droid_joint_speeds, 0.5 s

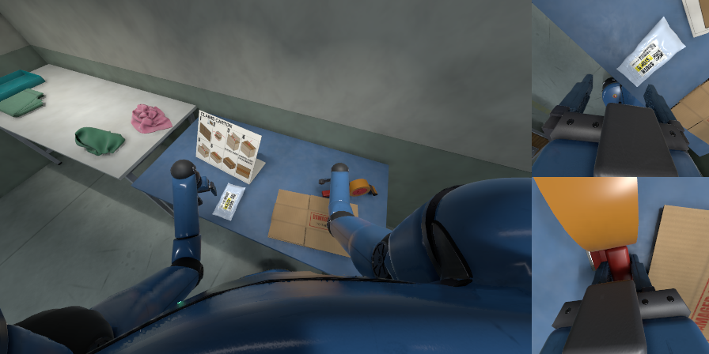R joints 29 23 56 -19 -74 74, 487 -520 20, -6 -32 -95, -99 15 1, 38. L joints -4 14 103 0 -110 4, 528 182 191, 13 0 -99, 0 -100 0, 94. Torso joints 742. Base. Head -12 56. Camera 99 -14 896, 55 -12 -83, -21 -98 0

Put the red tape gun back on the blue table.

[0.06, -0.07, 0.27, 0.02, -0.14, -0.32, 1.00, 0.00, 0.00, 0.01, 0.00, 0.00, 0.00, 0.00, 0.000, 0.000, 0.000, 0.000, 0.00, 0.00]
